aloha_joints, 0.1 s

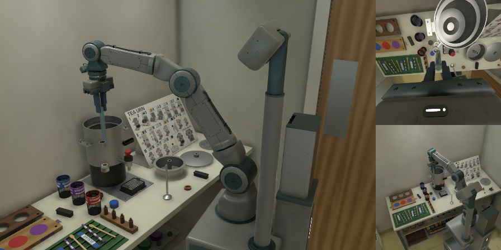R joints 1 28 16 53 -8 100 22, 601 71 382, -1 0 -100, -18 -98 0, 16. Torso joints 419. Base. Camera -273 1097 842, 41 -83 -38, -90 -44 -1
[0.019, 0.484, 0.280, 0.930, -0.132, 1.747, 0.387, 0.15, 0.419, 0.000, 0.000, 0.000]

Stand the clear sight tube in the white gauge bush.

[0.001, 0.502, 0.281, 0.916, -0.136, 1.742, 0.403, 0.09, 0.419, 0.000, 0.000, -0.001]
